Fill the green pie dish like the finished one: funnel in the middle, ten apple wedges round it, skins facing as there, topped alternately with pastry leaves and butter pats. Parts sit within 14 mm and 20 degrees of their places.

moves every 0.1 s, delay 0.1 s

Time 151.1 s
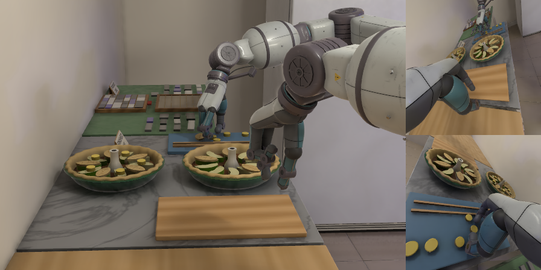C517 R507621633500600500451500413018t524531634i525584635m509554593e620547695 L533590477500600500554500416014t521466653i523417655m508446593e620535369

Rt500500499
hold
Rt500504499i500497500
R500500501t500505500i501495500
hold
Ri501495500
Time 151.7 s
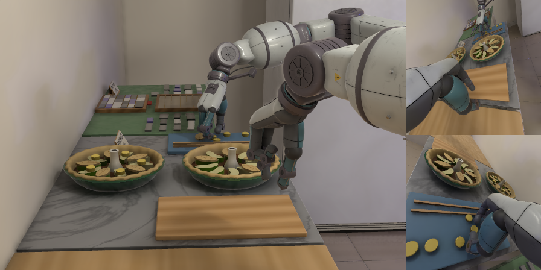C517 R507621633500600500450500413012t524535633i526581635m508554593e620547695 L533590477500600500554500416014t521466653i523417655m508446593e620535369

Ri500495500
Rt500501500i500495500
Rt500502500i500495500
Rt500503500i501495500
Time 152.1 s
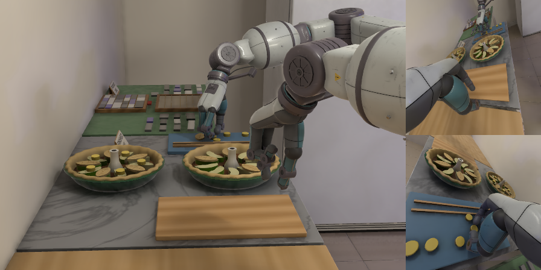C517 R507621633500600500450500413007t524537633i527575635m508554593e620547695 L533590477500600500554500416014t521466653i523417655m508446593e620535369

Rt500504500i501495500
Rt500499500i500499500
R501501500t500502499i500498499m500500498
Rm500499496
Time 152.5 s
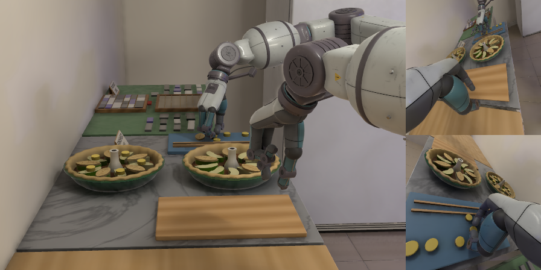C517 R507621633500600500450500413005t524538634i527572636m508554593e620547695 L533590477500600500554500416014t521466653i523417655m508446593e620535369

R500499500t500504499i500497499
R500496500m500500496
R501491498500499500500m500500496
R503488493500498500500
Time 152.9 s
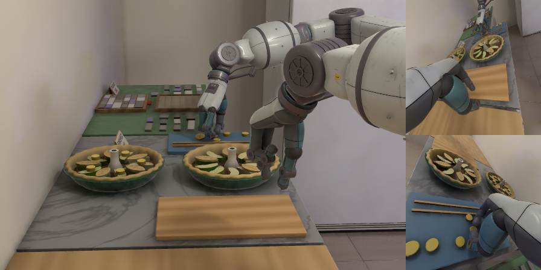C517 R508621633500600500450500413004t524539634i527572636m509554588e620547695 L533590477500600500554500416014t521466653i523417655m508446593e620535369

R506486483500496500500m500501497
R510486471500493500500e494493497
R515486458500490499500e490491495
R519486447500488499500e486491493
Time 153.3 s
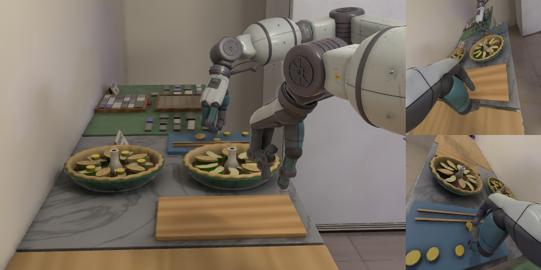C517 R510615625500600500457500410005t524539634i527572636m509555584e618544694 L533590477500600500554500416014t521466653i523417655m508446593e620534369

R522489440500486499500e481491491
R523490436499485500500e479491490
R524491435499484500500e473490486
R525495435499484500500e471489484
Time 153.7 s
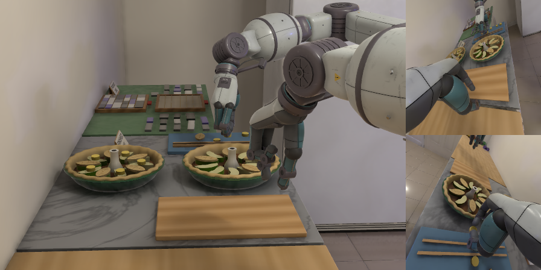C517 R518611604500600501473501404005t524539634i527572636m509555584e612542692 L533590477500600500554500416014t521466653i523417655m508446593e620535369

R524497435499484499500
R523500436499485499500
R521500442499487499500e466492477
R519502451499489500500e471493479
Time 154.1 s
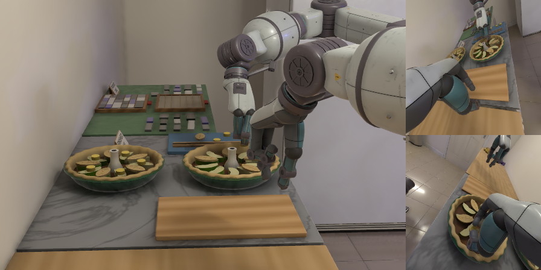C517 R527609578500600501494501400005t524539634i527572636m509555584e599538684 L533590477500600500554500416014t521466653i523417655m508446593e620535369

R514501464499491500500e478494483
R509503477499494500500
R504502488
hold
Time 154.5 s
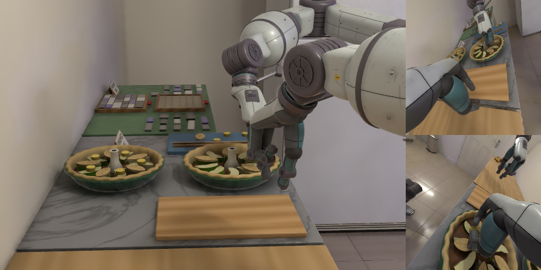C517 R533610561500600501508501400005t524539634i527572636m509555584e589535677 L533590477500600500554500416014t521466653i523417655m508446593e620536369

hold
hold
R500507498499499500500
R500513496
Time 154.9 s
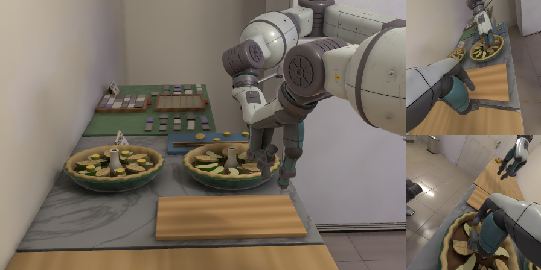C517 R533610561500600500508500400005t524539634i527572636m509555584e589536677 L533590477500600500554500416014t521466653i523417655m508446593e620536369

R499515497
R499510499
hold
hold
